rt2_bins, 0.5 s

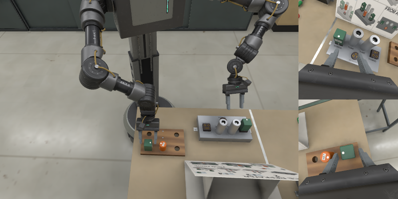R 587 -184 73, 46 -18 -87, -35 -94 0, 62. L 580 295 144, 63 -12 -77, -20 -98 0, 58. Camera 1013 -280 967, -60 16 -79, 30 95 -4

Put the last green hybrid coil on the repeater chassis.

0 138 124 113 128 128 128 111 128 128 128 128 128 128 121
